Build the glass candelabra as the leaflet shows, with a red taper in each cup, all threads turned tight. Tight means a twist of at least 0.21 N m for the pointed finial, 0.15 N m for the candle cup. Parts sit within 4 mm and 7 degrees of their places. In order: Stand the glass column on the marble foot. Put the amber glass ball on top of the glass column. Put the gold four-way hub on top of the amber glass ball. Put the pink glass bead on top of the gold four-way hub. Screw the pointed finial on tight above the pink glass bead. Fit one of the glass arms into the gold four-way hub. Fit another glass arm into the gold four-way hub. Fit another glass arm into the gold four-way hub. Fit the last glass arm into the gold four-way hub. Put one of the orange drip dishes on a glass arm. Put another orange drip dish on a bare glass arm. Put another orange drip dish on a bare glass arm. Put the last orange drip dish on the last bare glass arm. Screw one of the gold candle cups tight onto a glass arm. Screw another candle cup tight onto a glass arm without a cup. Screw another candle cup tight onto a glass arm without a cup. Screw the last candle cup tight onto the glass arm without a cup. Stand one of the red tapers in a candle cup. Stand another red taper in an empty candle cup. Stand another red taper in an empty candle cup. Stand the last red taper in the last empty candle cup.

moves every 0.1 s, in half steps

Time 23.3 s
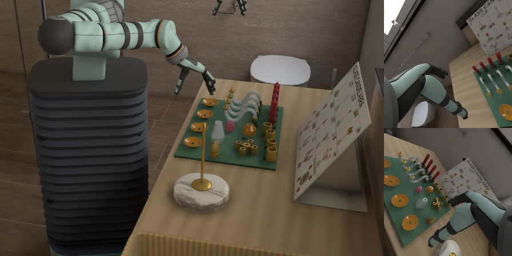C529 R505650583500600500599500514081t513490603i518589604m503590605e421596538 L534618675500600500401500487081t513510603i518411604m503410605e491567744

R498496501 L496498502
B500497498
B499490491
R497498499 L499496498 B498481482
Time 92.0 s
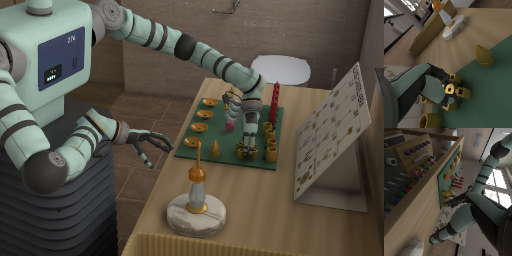C529 R481683545573558464548493587079t513493604i518584606m503586605e425646468 L546695578500600500496500600027t513481604i520441605m506441605e496641652

L497464499
L495454496t501481495i499509498m499510496
L488444481500504500500t501479494i499511498m499511496
L480436465500506500500t501477493i499512497m499512495
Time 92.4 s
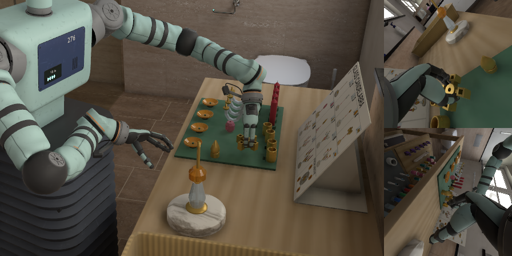C529 R481683545573558464548493587079t513493604i518584606m503586605e425646468 L545687576500600500497500600027t513481604i519442605m506442605e498636653

L473430451500508500500
L467424440500510500500t502477493
L465422435501510502500m499511496
L462424434501512502500
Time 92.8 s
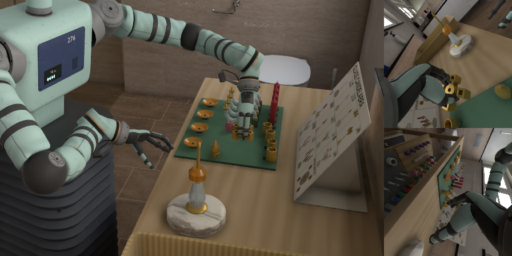C529 R481683545573558464548493587079t513493604i518584606m503586605e425646468 L539671564500600501504499600026t513481604i519442605m506442605e502630648

L459428429498512501500
L457434425498512501500
L455446420500512500500
L454454418500514500500
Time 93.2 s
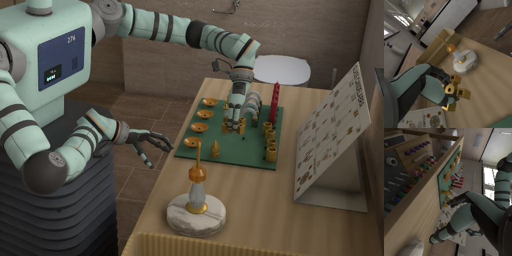C529 R481683545573558464548493587079t513493604i518584606m503586605e425647468 L530658548499600501513500599026t513481604i519442605m506442605e507625636

L452460415500514500500
L451462413500514500500
L452460415500514500500
L454452418497514499500
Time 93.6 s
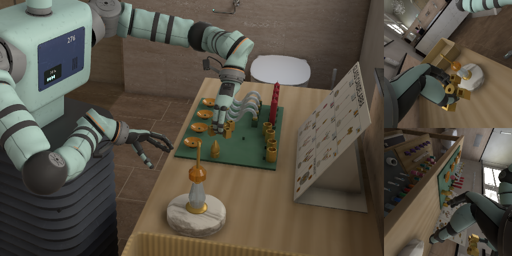C529 R481683544573558464548493587079t513493604i518584606m503586605e425647468 L520650529499600501524499597026t513481604i519442605m506442605e509621619

L455446422497514499500
L456442423500512500500
L459440429500510500500
L461444437497510499500
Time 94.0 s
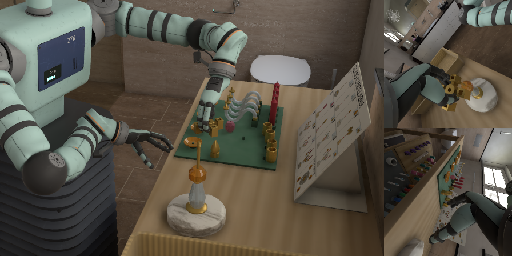C529 R481683544573558464548493587079t513493604i518584606m503586605e425647468 L511639512499600501533499594026t513481604i519442605m506442605e508613601

L468466451497510499500
L477490464499506498500
L489508483
L496516497
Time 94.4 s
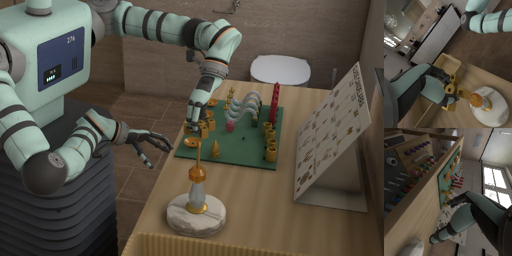C529 R481683544573558464548493587079t513493604i518584606m503586605e425647468 L506636503500600501538499592026t513481604i519442605m506442605e505611593

L497512504
hold
hold
hold
hold
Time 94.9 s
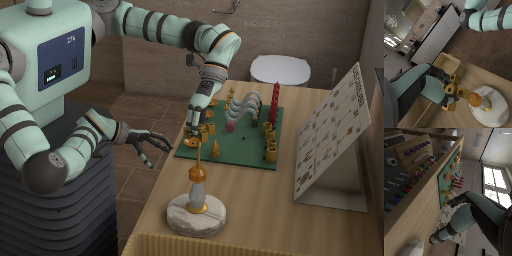C529 R481683544573558464548493587079t513493604i518584606m503586605e425647468 L506638503500600501538499593026t513481604i519442605m506442605e505612593

hold
L500496504
hold
Lt503476492i500510497
hold
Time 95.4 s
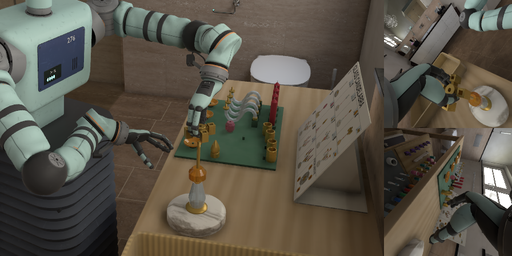C529 R481683544573558464548493587079t513493604i518584606m503586605e425647468 L506638504500600501538500593026t513481604i519442605m506442605e505612593

hold
hold
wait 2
L496498502
L496502502499500503500
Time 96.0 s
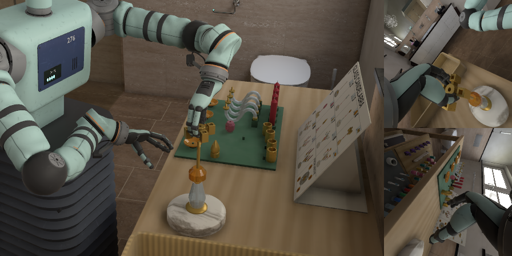C529 R481683544573558464548493587079t513493604i518584606m503586605e425647468 L506638504500600501538499593026t513480604i520442605m506442605e505612593

L496504502
L498504501499498503500
L498504501
L496504502
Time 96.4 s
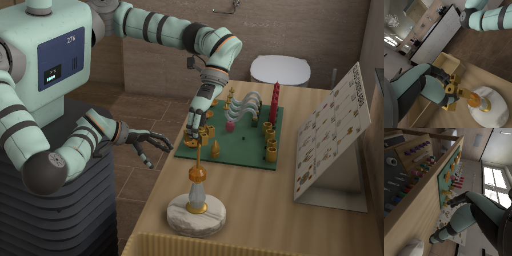C529 R481683544573558464548493587079t513493604i518584606m503586605e425647468 L506640503498600500537501593026t513480604i520442605m506442605e505614594

L496504502
L498504501
L499504503
L497502504
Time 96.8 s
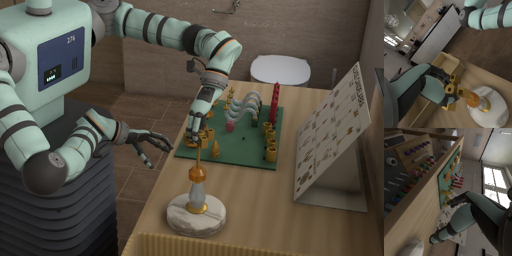C529 R481683544573558464548493587079t513493604i518584606m503586605e425647468 L506642503498600500537501593026t513480604i520442605m506442605e505615594

L496502502
L498502501
L498502501
L496502502
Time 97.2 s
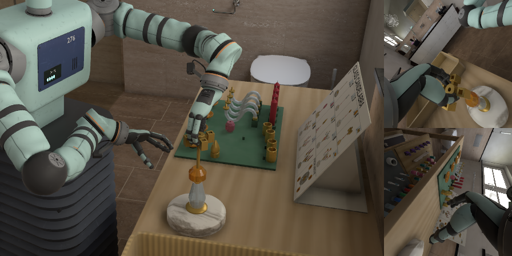C529 R481683544573558464548493587079t513493604i518584606m503586605e425647468 L506644503498600500537501593026t513480604i520442605m506442605e505616594

L496504502
L499504503
L498504501
L496504502
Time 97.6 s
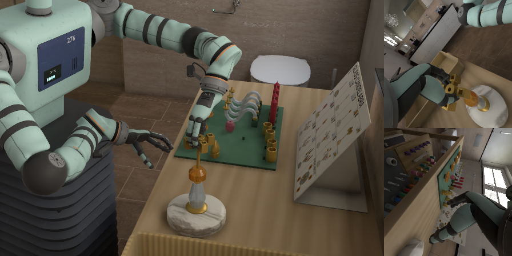C529 R481683544573558464548493587079t513493604i518584606m503586605e425647468 L506646503498600500537501593026t513480604i520442605m506442605e505617594

hold
hold
L498496501
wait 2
L498508501
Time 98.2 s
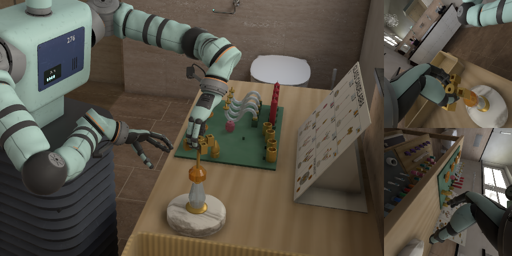C529 R481683544573558464548493587079t513493604i518584606m503586605e425647468 L506646503498600500537501593026t513480604i520442605m506442605e505617594

L498520501
L498532501
L496538502
L496536502
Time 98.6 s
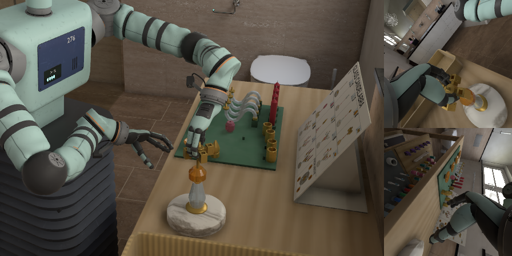C529 R481683544573558464548493587079t513493604i518584606m503586605e425647468 L506653503497600500537501593026t514480604i520442605m506442605e504622594

L496530502
L496520502
L496514502
L498510501
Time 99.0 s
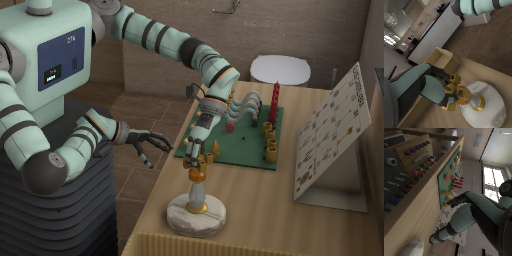C529 R481683544573558464548493587079t513493604i518584606m503586605e425647468 L506659503498600500537501593026t513480604i520442605m506442605e503625595

L498506501
hold
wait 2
Lt501488497i500505499m499506498
Lt499500500i500501500m500501500
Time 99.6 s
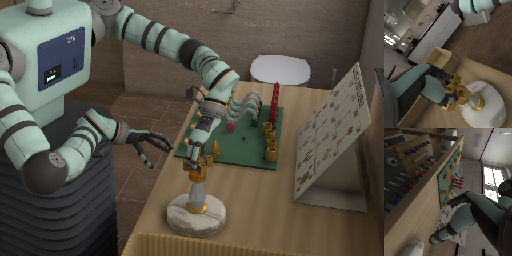C529 R481683544573558464548493587079t513493604i518584606m503586605e425647468 L506661503498600500537501593026t513481604i520441605m506442605e503626595

Lt500501500i500499500m500499500
Lt500501500i500498500m500498500
Lt500501500i500498500m500498500
Lt500502500i500497500m500497500
Lt500508500i500491500m500491500
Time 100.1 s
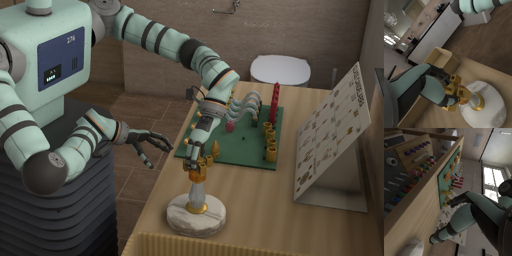C529 R481683544573558464548493587079t513493604i518584606m503586605e425647468 L506661503498600500537501593033t513484604i520439605m506439605e503626595

Lt500511500i500491500m499490500
Lm499493500
Lt500503500
hold
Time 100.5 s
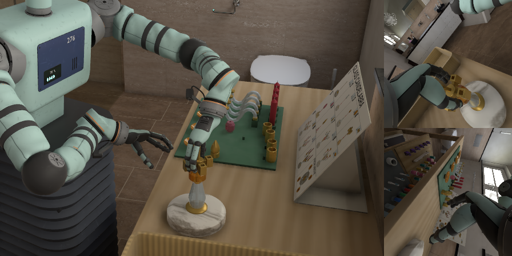C529 R481683544573558464548493587079t513493604i518584606m503586605e425647468 L506661503498600500537501593050t513493604i520430605m505430605e503626595

hold
Lt500499500
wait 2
L496482502
L498466501
L499446503
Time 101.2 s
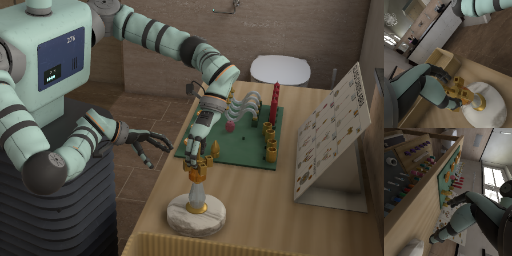C529 R481683544573558464548493587079t513493604i518584606m503586605e425647468 L506656503498600500537501593050t513492604i520430605m505430605e504624595

L497430504
L503416510
L512412523500502500500t500499500
L528442551500504500500t500495500i500502500m500503500
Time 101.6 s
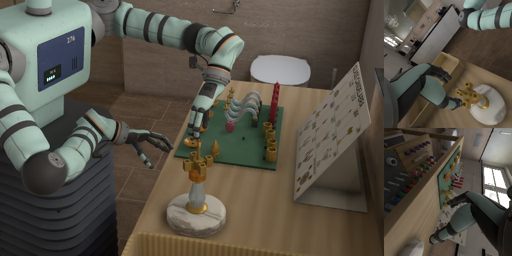C529 R481683544573558464548493587079t513493604i518584606m503586605e425647468 L508639507498600500538501592049t513492604i520430605m505430605e506615596

L544484577500504500500t500498500i500501500m500501500
L550518585500504500500t500494500i500503500m500503500
L549538587t500501500i500501500m501500500
L546542589502498499500m501500500e507524575
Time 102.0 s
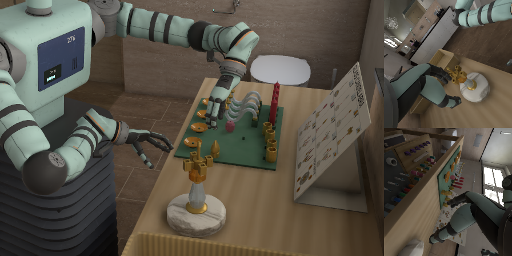C529 R481683544573558464548493587079t513493604i518584606m503586605e425646468 L519644525498600500540501592044t513488605i520432605m506432605e509618610

L543538588502492499500i500499500m500499500e503518580
L540532592502486499500
L538526597500482500500
L535520599501476502500
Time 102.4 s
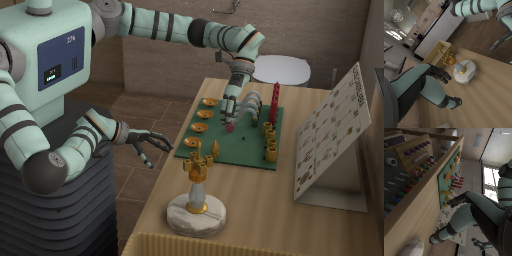C529 R481683544573558464548493587079t513493604i518584606m503586605e425646468 L529651546499600499528501596046t513490604i520431605m505431605e509621630

L533516600503470501500
L530514599502466499500
L525516597500464500500
L520518591500464500500
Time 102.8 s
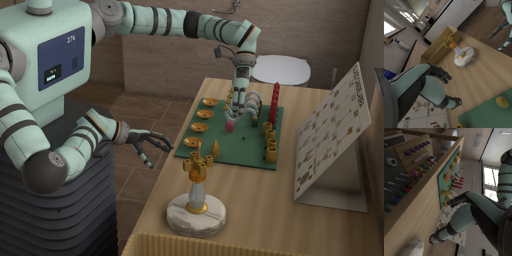C529 R481683545573558464548493587079t513493604i518584606m503586605e425646468 L535655568499600499502501600046t513490604i520431605m505431605e503621651

L513520583503464501500
L509522574503464501500
L505524567500464500500
L501528563500464500500
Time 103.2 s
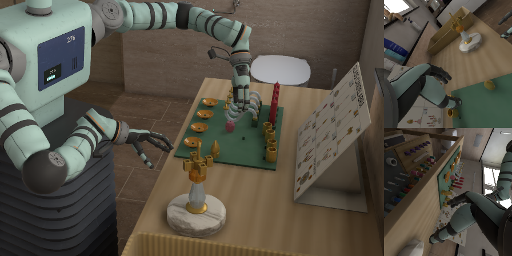C529 R481683545573558464548493587079t513493604i518584606m503586605e425646468 L538661584499600499474501597047t513490604i520431605m505431605e495618667

L496528558502464499500
L493530557502462499500
L494530555500462500500
L494528555500464500500
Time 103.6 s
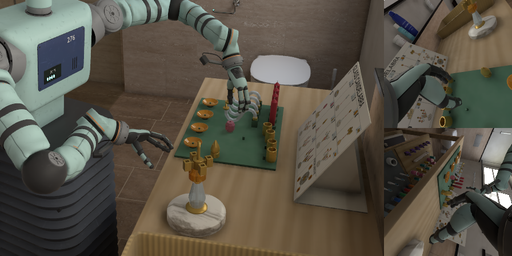C529 R481683545573558464548493587079t513493604i518584606m503586605e425646468 L537668597500600499448500585047t513490604i520431605m505431605e487614677

L494528555502464499500
L494530555502464499500
L495528556500464500500
L494528555500464500500
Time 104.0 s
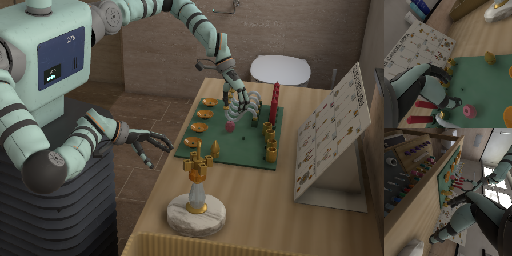C529 R481683545573558464548493587079t513493604i518584606m503586605e425646468 L537675610500600499426500567047t513490604i520431605m505431605e480608682

L494528550502466499500
L495532539503474501500
L498534526500482500500
L497532513500490500500
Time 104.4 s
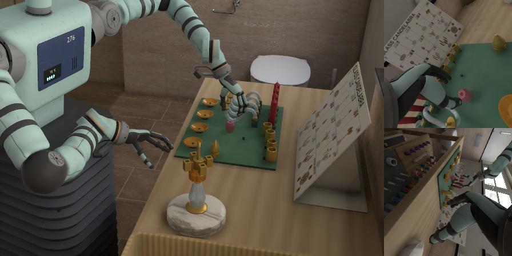C529 R481683545573558464548493587079t513493604i518584606m503586605e425646468 L536683617500600499415500553047t513490604i520431605m505431605e477608685

L497526504
L497512499
hold
hold
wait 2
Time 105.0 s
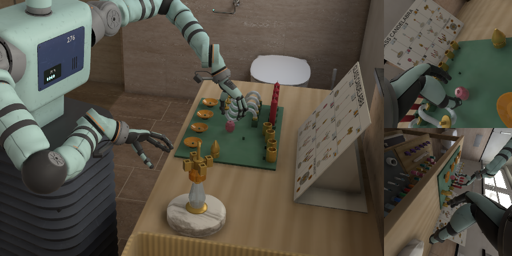C529 R481683545573558464548493587079t513493604i518584606m503586605e425646468 L536686617499600500415500553047t513490604i520431605m505431605e477612685

hold
L496496497
hold
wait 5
L497510499
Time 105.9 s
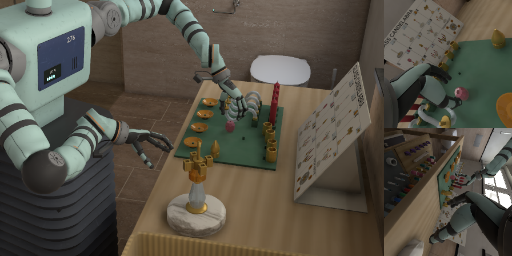C529 R481683545573558464548493587079t513493604i518584606m503586605e425646468 L536686617499600500415500553047t513490604i520431605m505431605e477612685

L497522499501500497500
L498532501
L498536501
L497530499
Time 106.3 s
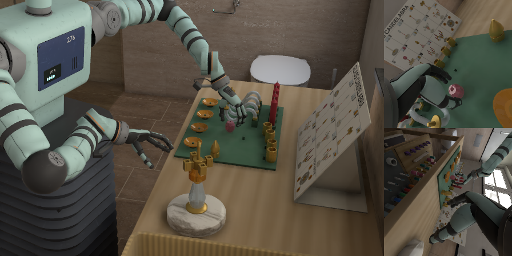C529 R481683545573558464548493587079t513493604i518584606m503586605e425646468 L536693617500600500415500553047t513490604i520431605m505431605e477618684

L497520499
L497510499
hold
hold
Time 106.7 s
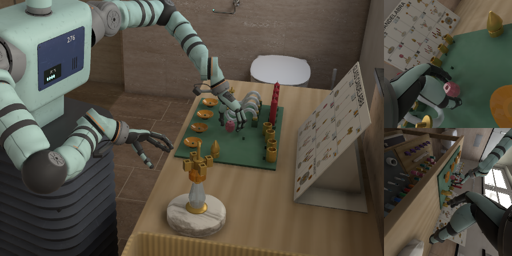C529 R481683545573558464548493587079t513493604i518584606m503586605e425646468 L536697617500600500415500553047t513490604i520431605m505431605e477621684

Lt500497500i500503500m500503500
Lt500495500i500505500m500505500
Lt500495500i500505500m500505500
Lt500495500i500505500m500505500
Lt500496500i500505500m500505500
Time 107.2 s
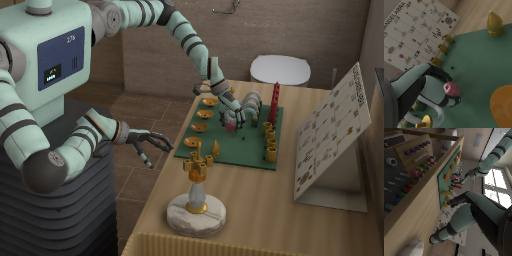C529 R481683545573558464548493587079t513493604i518584606m503586605e425646468 L536697617500600500415500553036t513485605i520437605m505436605e477621684

Lt500496500i500505500m500505500
Lt500496500i500506500m500505500
Lt500496500i500506500m500505500
Lt500495500i500506500m500505500
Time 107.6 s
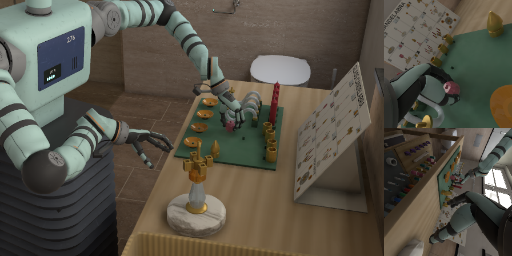C529 R481683545573558464548493587079t513493604i518584606m503586605e425646468 L536697617500600500415500553027t513482605i520443606m505442606e477621684

Lt500499500i500502500m500501500
Lt500492498i499504498m500503498
Lt501484496i499507498m500506497
Lt502480494i499509497m500509496
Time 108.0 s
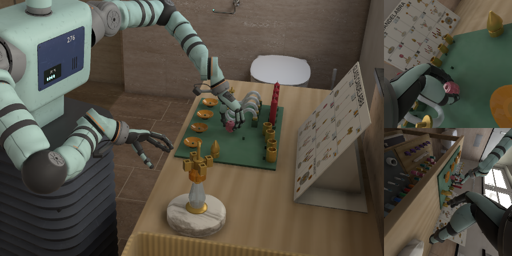C529 R481683545573558464548493587079t513493604i518584606m503586605e425646468 L536697617500600500415500553024t513480604i520444605m505443605e477621684

hold
Lt501481495i499510497m499510497
hold
hold
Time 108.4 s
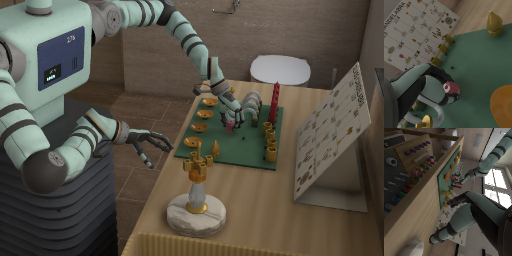C529 R481683545573558464548493587079t513493604i518584606m503586605e425646468 L536697617500600500415500553023t513480604i521445605m505444605e477621684

R497496499e496504500 L497494499
R497484499e460532505 L497482499e498494501
R497468499e423550517 L497466499e494484501
R496454500499500498500e414540529 L496452500e491474500
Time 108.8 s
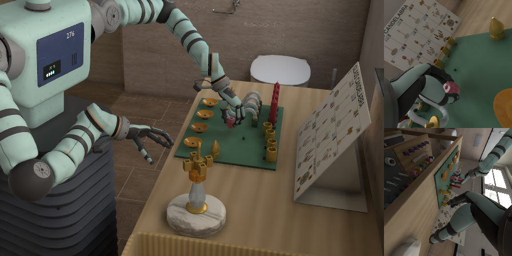C529 R482678545573559464548493587079t513493604i518584606m503586605e417652470 L537692617500600500415500553023t513480604i521445605m505444605e476619684

R496450500e422524536 L496448500e493470499
R497456499e430514538 L496456500e495472498
R499470498e439510538 L497470499e495482496
Re449520537 Le496494497
